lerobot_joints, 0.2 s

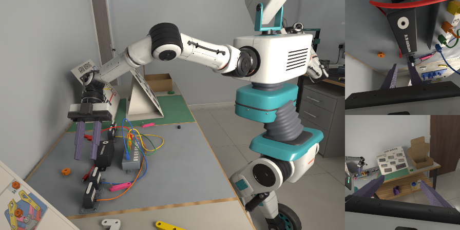R joints -15 58 68 117 -52 90 -6, 334 -352 302, 55 76 -33, 67 -65 -37, 128. L joints -3 110 -31 77 82 -86 -55, 181 779 70, -51 43 -74, -65 -76 0, 36. Torso joints 266. Base. Camera -445 927 419, 73 -58 -36, -63 -78 -4
{"right_j1.pos": -15.2, "right_j2.pos": 57.9, "right_j3.pos": 68.1, "right_j4.pos": 117.3, "right_j5.pos": -51.7, "right_j6.pos": 90.0, "right_j7.pos": -6.4, "right_grip.pos": 100, "left_j1.pos": -2.5, "left_j2.pos": 109.8, "left_j3.pos": -31.3, "left_j4.pos": 77.4, "left_j5.pos": 82.3, "left_j6.pos": -85.7, "left_j7.pos": -55.3, "left_grip.pos": 28, "t1.pos": 266.3, "forward.pos": 0.0, "left.pos": 0.0, "turn_left.pos": 0.0}

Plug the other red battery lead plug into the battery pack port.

{"right_j1.pos": -15.2, "right_j2.pos": 57.9, "right_j3.pos": 68.1, "right_j4.pos": 117.2, "right_j5.pos": -51.7, "right_j6.pos": 90.0, "right_j7.pos": -6.4, "right_grip.pos": 100, "left_j1.pos": -3.1, "left_j2.pos": 108.3, "left_j3.pos": -31.6, "left_j4.pos": 77.3, "left_j5.pos": 80.9, "left_j6.pos": -84.4, "left_j7.pos": -54.2, "left_grip.pos": 28, "t1.pos": 266.4, "forward.pos": -0.1, "left.pos": 0.0, "turn_left.pos": 0.0}
